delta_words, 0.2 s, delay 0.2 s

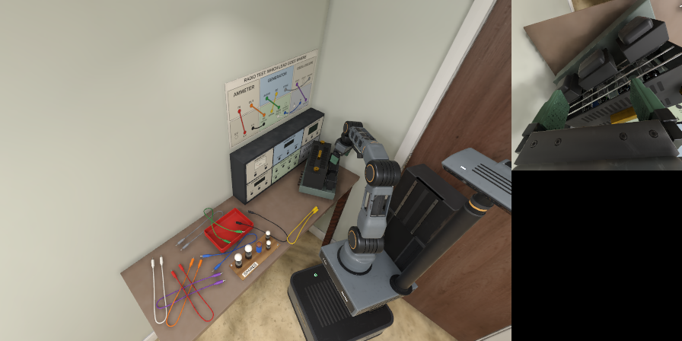R 453 843 1017, -8 99 8, -74 0 -68, 94. Base. Camera 1039, 1 68 73, 100 -1 0

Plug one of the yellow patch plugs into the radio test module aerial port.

R left 2 up 2 near 18 tipnear 1 ccw 3 tipright 3 close 40 B500500500
